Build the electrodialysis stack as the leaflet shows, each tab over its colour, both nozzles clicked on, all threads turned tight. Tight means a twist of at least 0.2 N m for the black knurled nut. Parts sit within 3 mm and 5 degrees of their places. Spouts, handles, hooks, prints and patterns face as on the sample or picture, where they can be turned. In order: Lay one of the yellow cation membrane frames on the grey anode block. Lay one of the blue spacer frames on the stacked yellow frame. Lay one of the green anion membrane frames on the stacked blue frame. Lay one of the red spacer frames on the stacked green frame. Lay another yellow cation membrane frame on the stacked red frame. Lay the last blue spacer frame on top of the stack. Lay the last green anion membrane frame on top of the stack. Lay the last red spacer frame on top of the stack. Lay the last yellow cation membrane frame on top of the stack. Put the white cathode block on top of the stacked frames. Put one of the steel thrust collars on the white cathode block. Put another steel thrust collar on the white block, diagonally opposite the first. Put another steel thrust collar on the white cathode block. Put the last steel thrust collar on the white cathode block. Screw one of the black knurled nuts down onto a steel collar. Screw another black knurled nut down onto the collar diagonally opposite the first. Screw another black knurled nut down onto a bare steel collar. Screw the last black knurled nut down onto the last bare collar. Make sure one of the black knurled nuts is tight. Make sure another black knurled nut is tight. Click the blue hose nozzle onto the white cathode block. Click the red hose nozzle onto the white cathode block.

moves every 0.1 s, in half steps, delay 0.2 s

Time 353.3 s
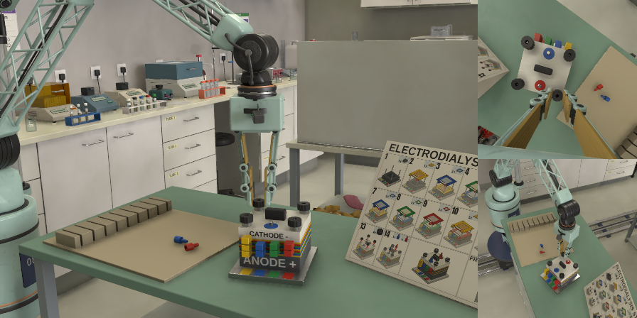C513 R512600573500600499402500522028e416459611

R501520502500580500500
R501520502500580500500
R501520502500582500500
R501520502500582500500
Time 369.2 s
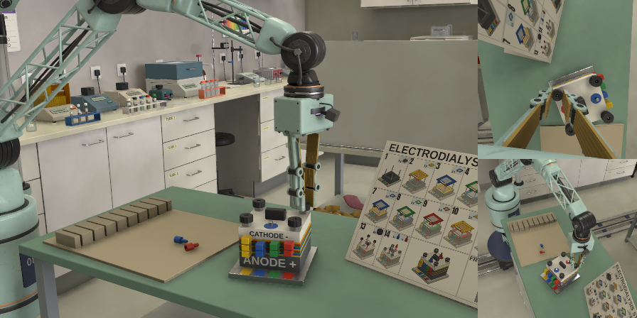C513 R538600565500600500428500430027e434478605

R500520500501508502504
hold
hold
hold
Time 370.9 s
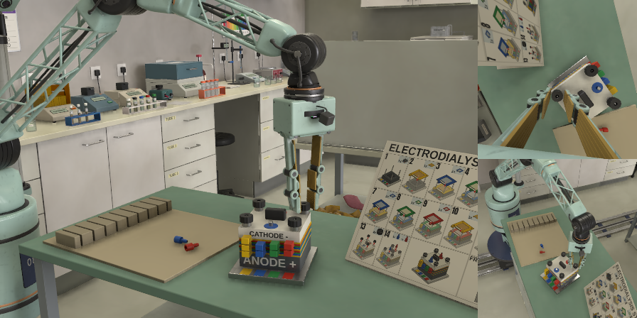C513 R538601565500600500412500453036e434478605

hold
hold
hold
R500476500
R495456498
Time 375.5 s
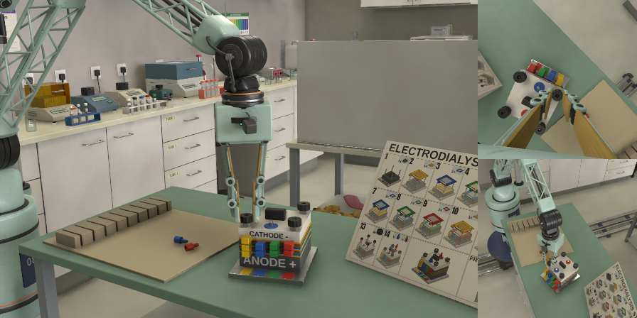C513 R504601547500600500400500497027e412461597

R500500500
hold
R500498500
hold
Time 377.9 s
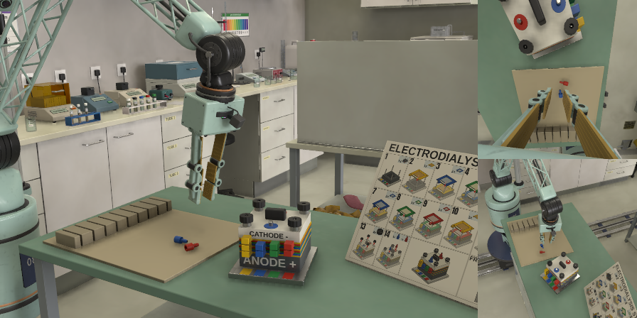C513 R477599578482597514430497428032e403451608

R468542516507476506500
R473552514503486503500
R482556509
R491550504
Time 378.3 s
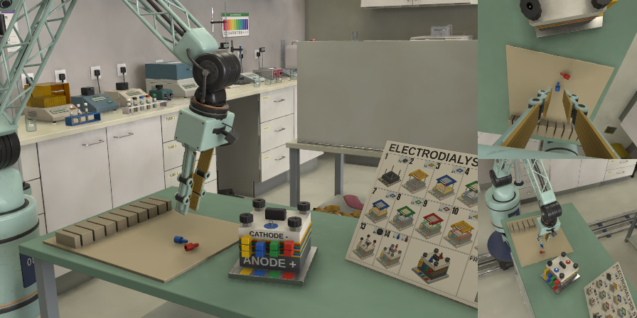C513 R468607582475596515448499415032e406453608

R498532501
R500514500500500500500
R500502500
hold
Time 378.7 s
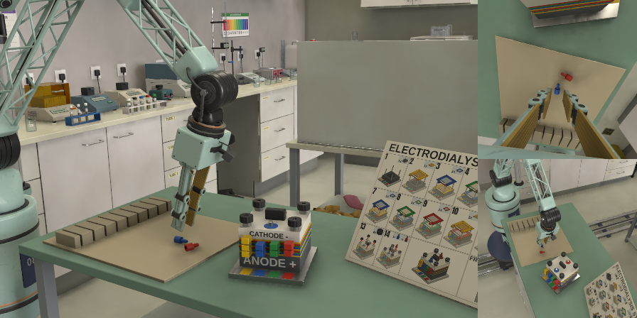C513 R466617583473595515450500413032e410456606

hold
R500500500
R500504500500500500494
R498516501
R496530501
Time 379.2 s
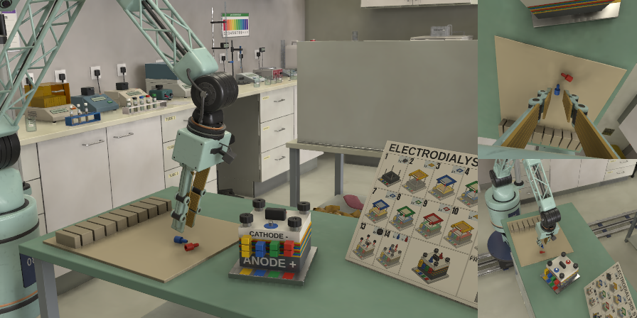C513 R466618583473595515450500413032e410456606

R496536501502502499500
R497532503
R496524501
R499520503
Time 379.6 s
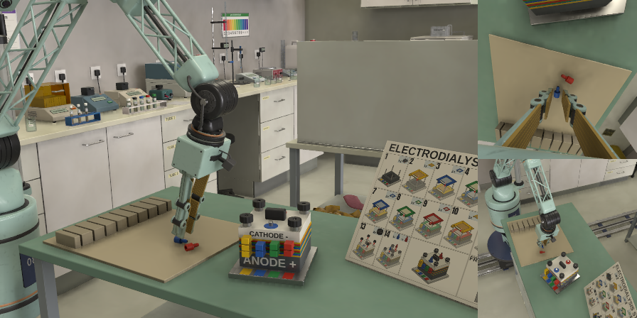C513 R465623583473595515450500413026e412458605

R500514500
R500508500
R500504500
R500506500500500500474
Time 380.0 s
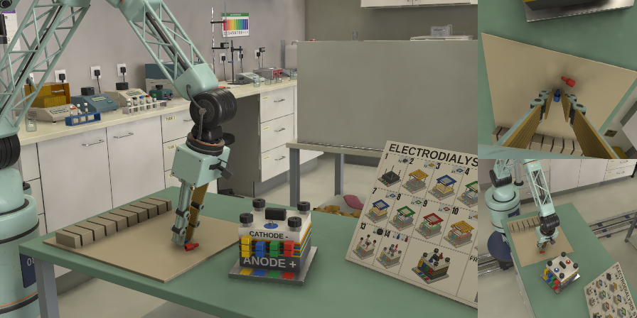C513 R465627583473595516450500414026e414460604

hold
hold
R501504502500500500500
hold
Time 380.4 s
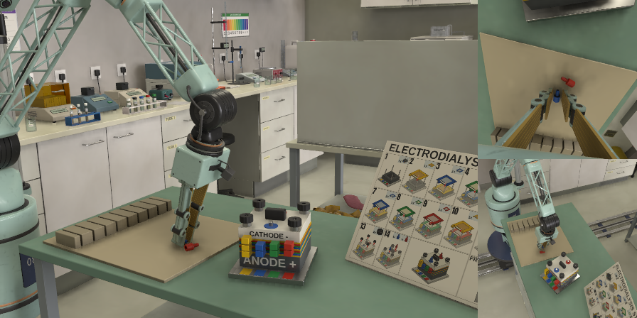C513 R465628583473595516449500414020e415460604

hold
hold
hold
R501476502
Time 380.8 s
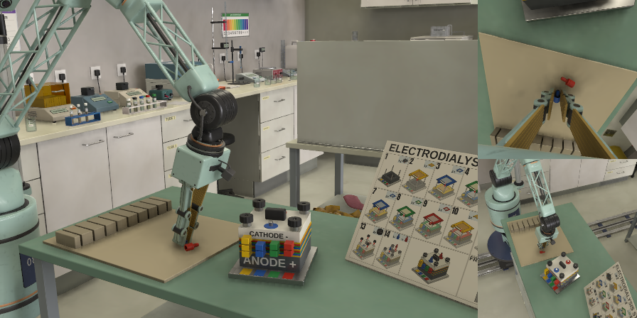C513 R465628583473595515450500414016e415461604

R503452501501500497500
R507438497503494492500
R516448492507486485500
R523458487509480479500
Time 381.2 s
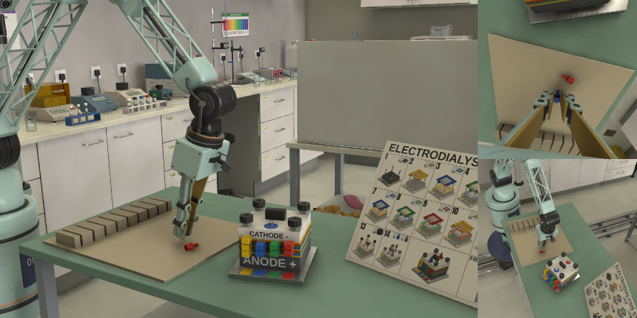C513 R465621583475595515450501413016e412458605

R527462486512478474500
R530466484513478472500
R530464484512476470500
R532462484512476470500
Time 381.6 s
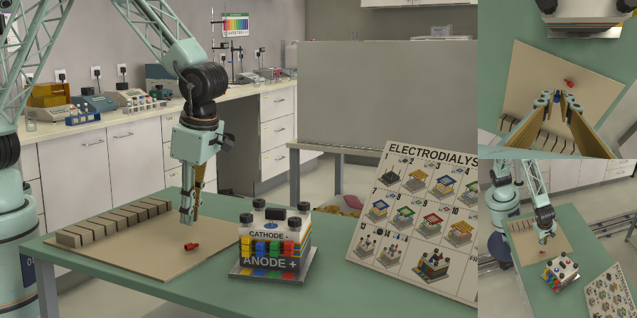C513 R470613581486597519464513408016e404452605

R530464484512478470500
R530464484512478470500
R530464484512476470500
R533462485512476470500
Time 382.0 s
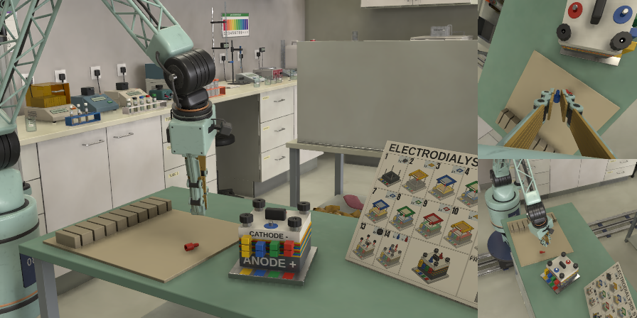C513 R476605578502596527484527405016e397449603

R533464485512476470500
R530464484512476470500
R530468482512476470500
R531472480514476469500
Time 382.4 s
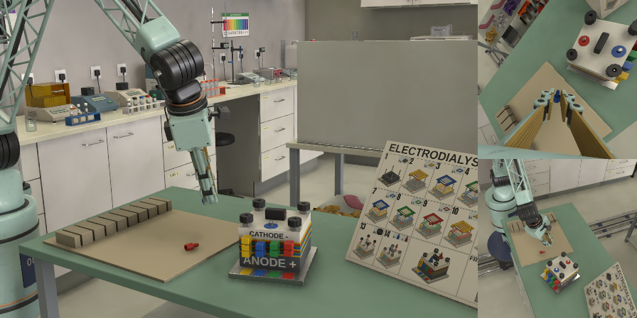C513 R482598575514593535505534406016e393448598

R532474477514476469500
R531478475514478469500
R531484475515478471500
R530488472515476471500
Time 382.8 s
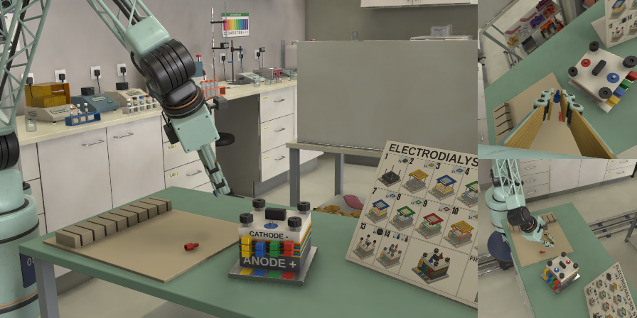C513 R489591571527584547532539413016e392450591

R531490469514476469500
R532496466514476469500
R532500465514478469500
R531504463512478470500
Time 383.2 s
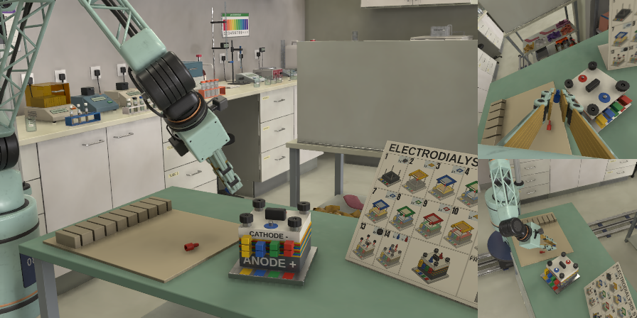C513 R496588565533573559554537424016e395457581

R528502462514476469500
R530504461514476469500
R532506460515476471500
R533504462515478471500
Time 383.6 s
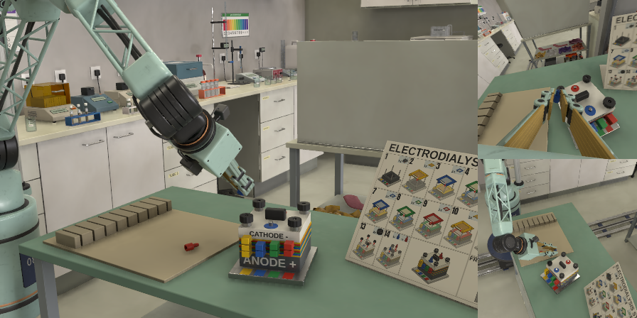C513 R502588557535561571573530438016e401470568

R531506463515478471500
R529504463516478468500
R529506463516478468500
R527506469515478471500
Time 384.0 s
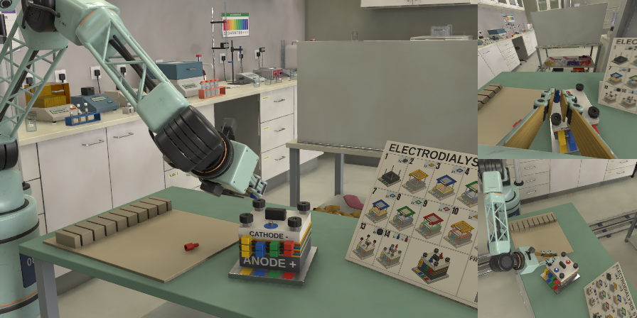C513 R509588549532548582587518455016e409487555

R522508474514478474500
R518516478513484478500
R518528478511490485500
R511540485
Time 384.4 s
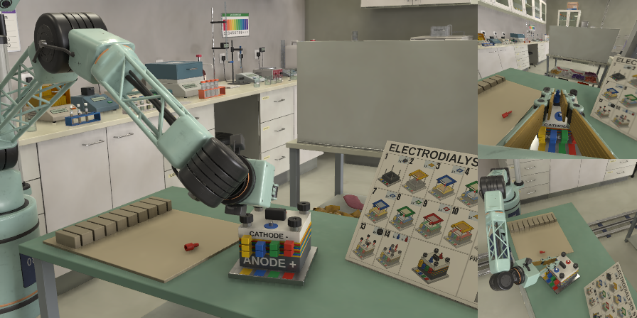C513 R514589543526536590596503471016e417507545

R506548493
R500536500
R500520500
hold
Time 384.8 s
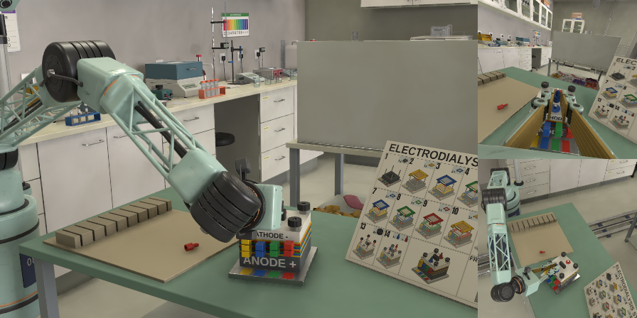C513 R516597540525530592597500474016e421521540

hold
hold
hold
R501504502
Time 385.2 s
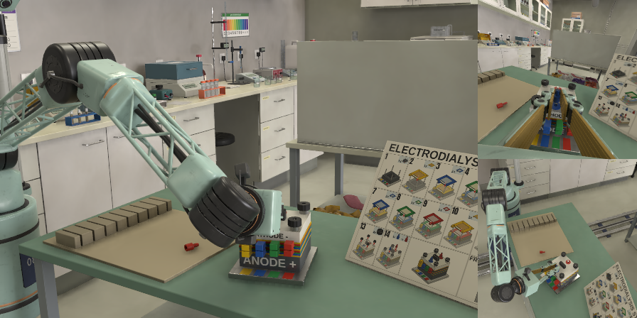C513 R516598540525531592596500474016e421522540

R501508502
R503510501
R502510499497500499500
R500512500
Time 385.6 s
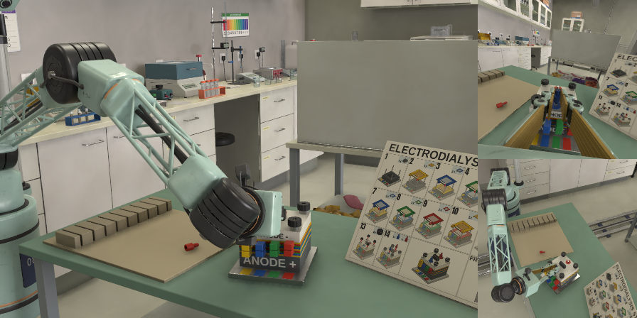C513 R516599540525531592596500474016e422522540

R498512501
R500514500
R500516500
R502520499
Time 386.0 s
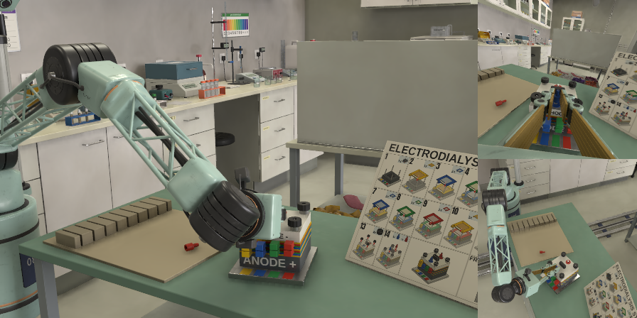C513 R516601540525531592596499474016e422523540

R502524499
R502528499
R503532501
R503536501
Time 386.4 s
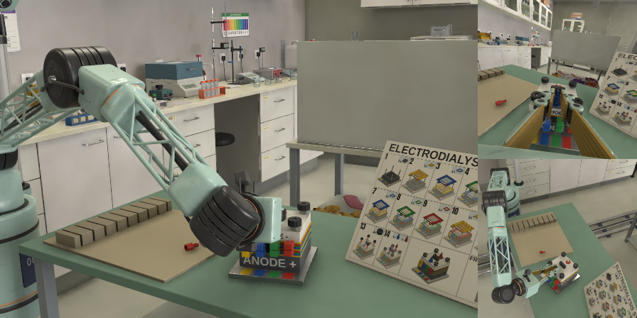C513 R516601540525530592597499474016e422524539

R503536501
R502496499496500501500
hold
hold
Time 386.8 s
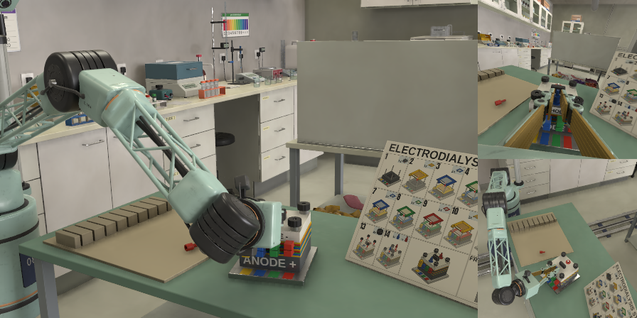C513 R516603540525528592597499474016e423526539

hold
hold
hold
R502496499498500501500
R502494499
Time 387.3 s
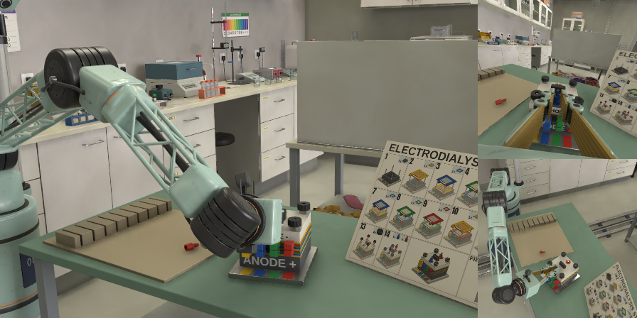C513 R516603540525530592597500474016e422524539

hold
R501494497
hold
hold
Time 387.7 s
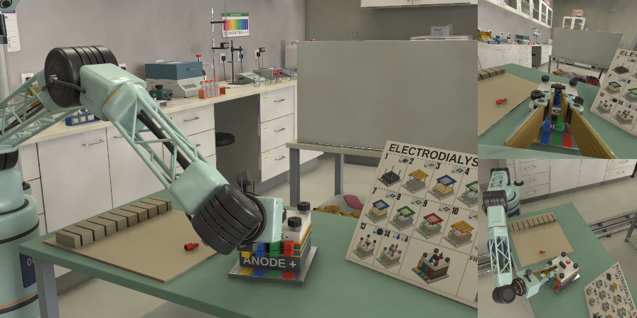C513 R516602540524532592597500474016e422524540

R500500500500500500500
hold
hold
hold
R500500500500500500510
R500500500500500500508
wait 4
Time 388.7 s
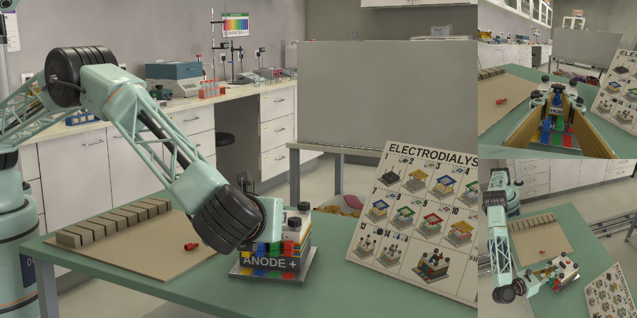C513 R516602540524532592597500474024e422524540

R500472496
R497444493500502500500
R490432497493502503500
R484446508486504509500
R482466520478504517500
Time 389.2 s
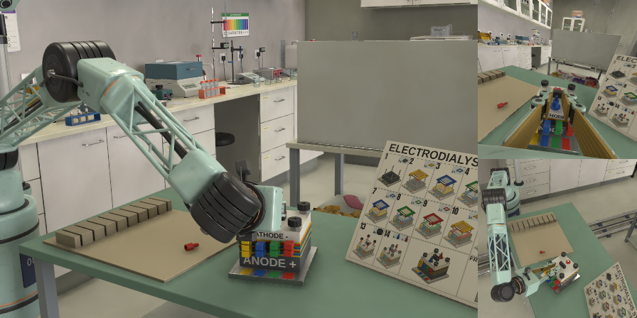C513 R516595539525532591596500474024e421521540

R479484525472504521500
R478496527466504523500
R475498529464504524500
R475498529464504524500
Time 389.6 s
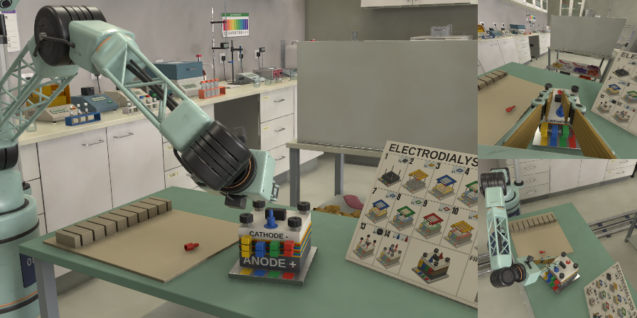C513 R512590543524548584595507470024e417504548

R475498531464504524500
R475498529464504524500
R475496531464504524500
R475496529462502525500
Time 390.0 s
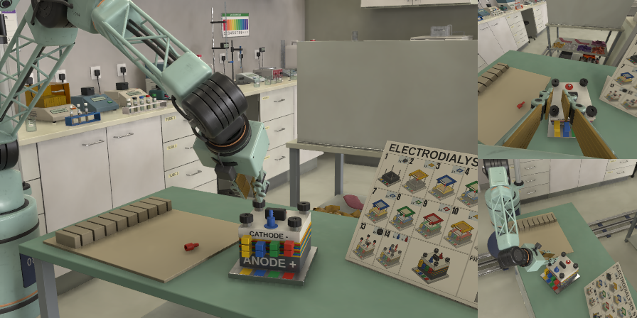C513 R507590549518569570592514463024e413485561

R475496531464502524500
R477496530464504524500
R477498530465506526500
R476498533465504526500
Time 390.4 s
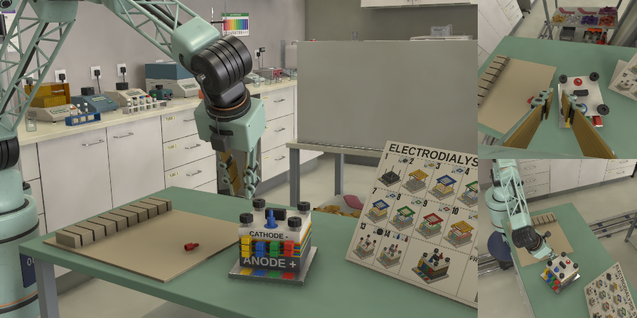C513 R501589555508586551588518456024e410470576

R475498531465504526500
R476500528467504525500
R476502528467504525500
R478508526467504525500
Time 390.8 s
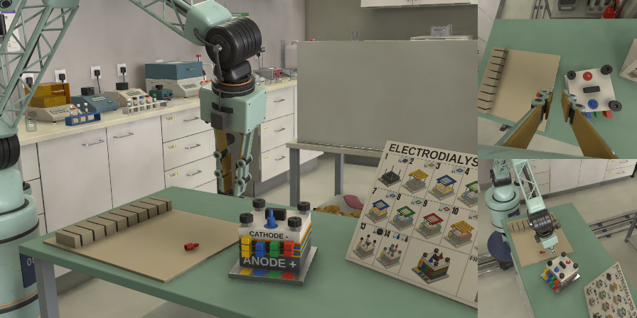C513 R497589561496595532583521449024e409461591

R478510526466504523508
R477512524467504525500
R477512524467506525500
R478518521467506525500
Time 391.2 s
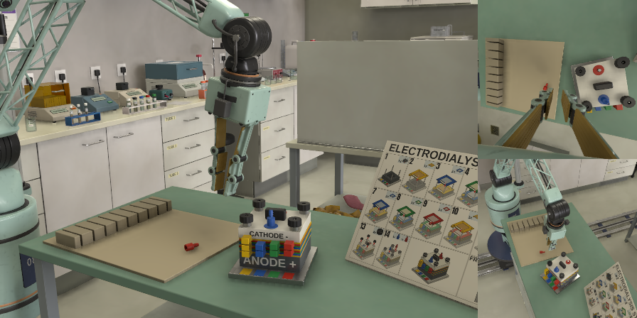C513 R491590566481598508577520440030e411457604

R477520519467506525500
R479524519467504525500
R478528517467504525500
R478530517467506525500
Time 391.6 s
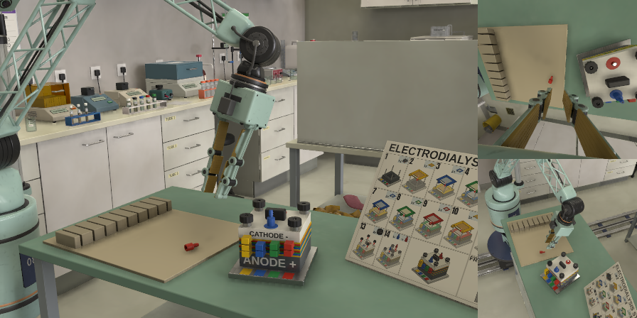C513 R486593570465593487571517432032e416459614

R480532514467506525500
R480532514467506525500
R480532514467506525500
R481530511467506525500
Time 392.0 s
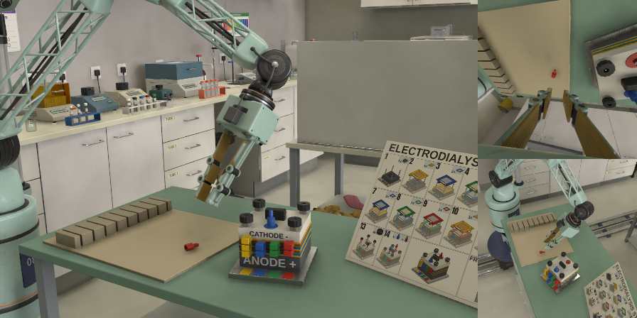C513 R482599573451581468566512426032e426465622

R483526511467506525500
R486522509469506525500
R489522506471506524500
R488536507478504517500
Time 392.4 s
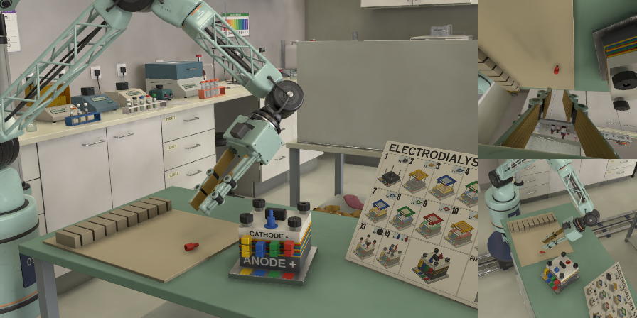C513 R478605576437563454562504421032e439476629

R485554510487502511500
R486558508
R495554504
R498534501
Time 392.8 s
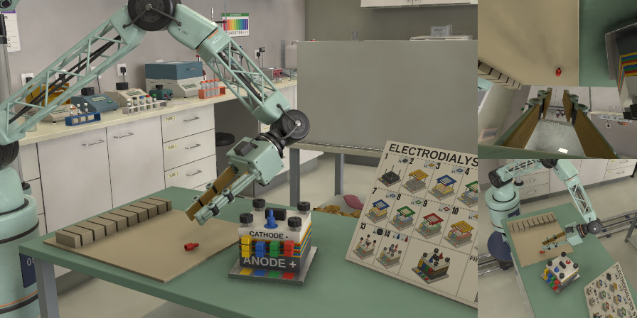C513 R475613577430549448559499420032e449489632

R500516500
R500504500
hold
hold
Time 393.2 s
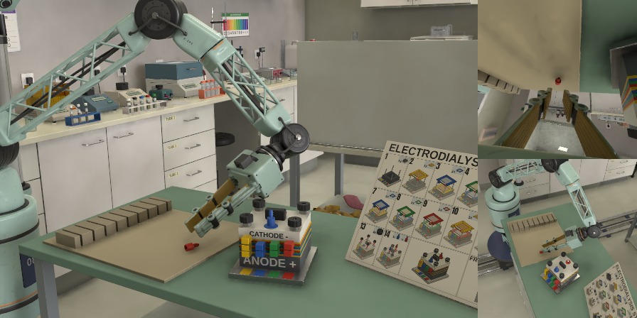C513 R475619577430549448560500420032e453494632

R495514498500502500494
R490528495
R489534493502502499500
R492526495
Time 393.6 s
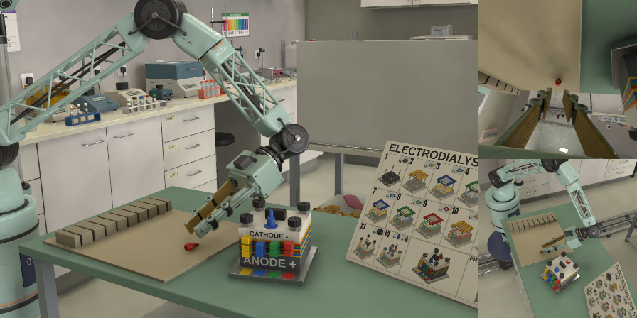C513 R475621577430549449559500419032e453494632

R494520496
R495518498
R497512499
R499508498499500498500
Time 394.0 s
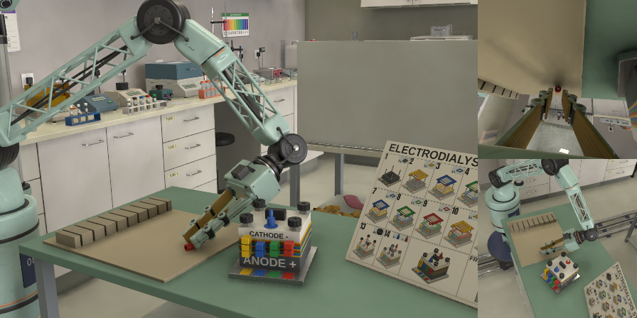C513 R473626576429549449558500419026e454497630

R500506500
R500506500
hold
hold
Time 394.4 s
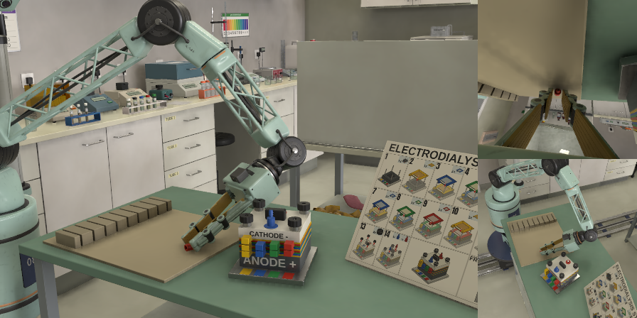C513 R473628576430549449558499419026e455498630

R500502500500500500474
hold
hold
hold
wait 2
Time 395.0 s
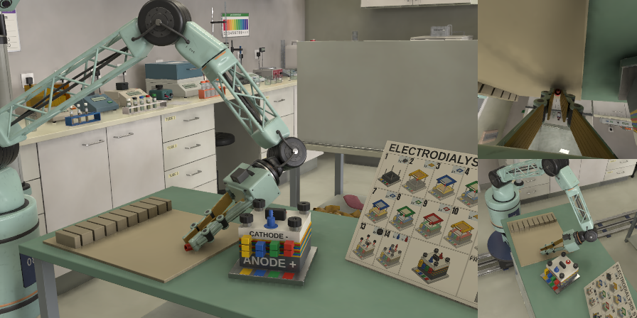C513 R473628576429549449558500419017e455498630

hold
hold
hold
hold
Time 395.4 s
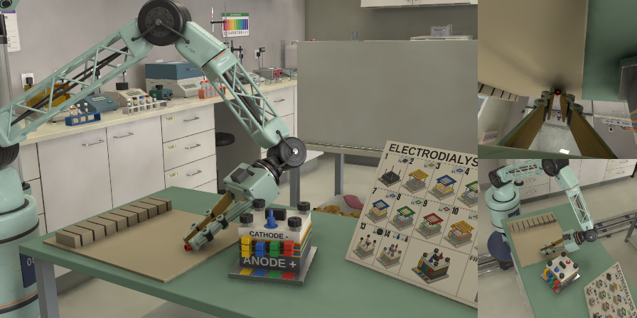C513 R473628576429549449558500419016e455498630

R499474498
R501446497501500497500
R507432497509498490500
R517440494520494484500
R522446490526492479500
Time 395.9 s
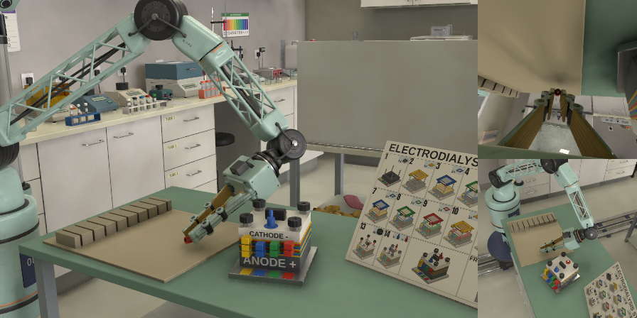C513 R473621576430551449559499419016e453494630

R525448488529492476500
R527448488531490474500
R529448487531490474500
R528448489531490474500
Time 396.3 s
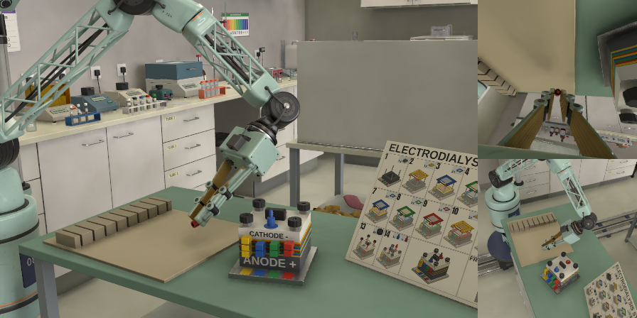C513 R478610574441568456564505423016e440478627

R528448489531490474500
R530450489531490474500
R531454486532490471500
R534460487532490473500
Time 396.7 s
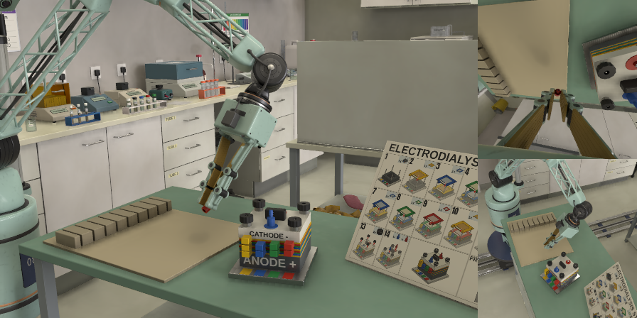C513 R483599572458585469571510430016e425464623

R536464488532490473500
R543472488531492474500
R546478487532492473500
R551486487532490473500
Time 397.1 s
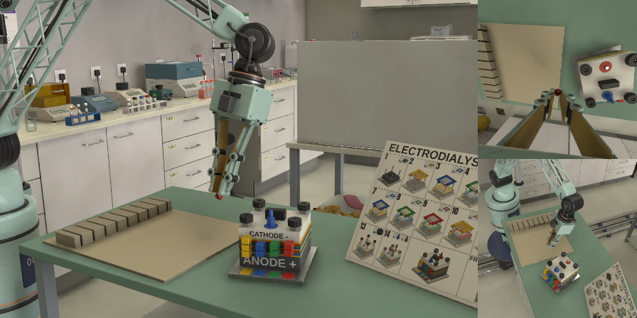C513 R490592570474595485577511437016e414456616

R555492488532490471500
R557498487532490471500
R557500487532492471500
R560502488534492470500
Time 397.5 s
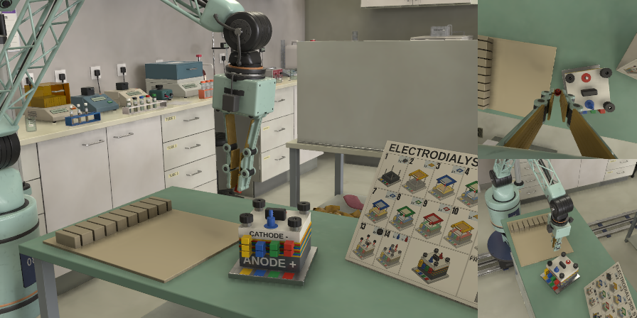C513 R500588567491599505583510445016e410455607

R560504488532490471500
R555504488532490471500
R550506492532492473500
R544514492528494477500
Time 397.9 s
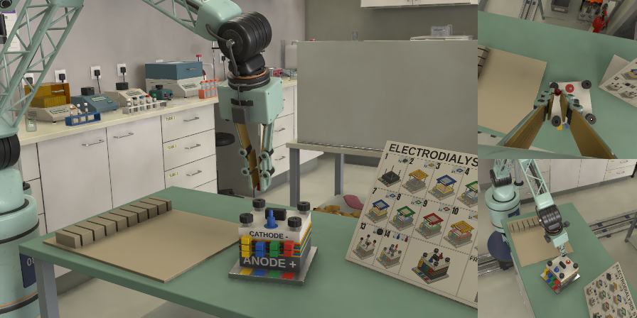C513 R513588565509595529589505454016e411461596

R536526493519496482500
R523542498511498489500
R510548498
R503538501
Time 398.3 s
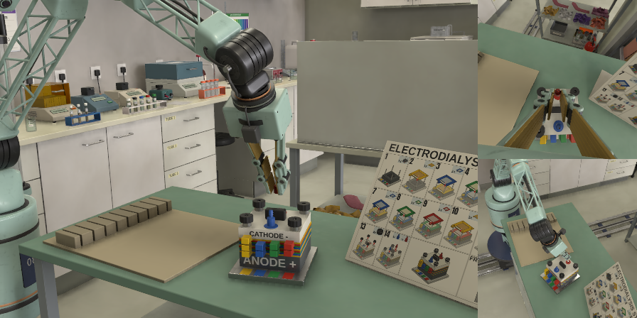C513 R522591563520588544591500459016e414468586

R498518501
R498504501
hold
hold
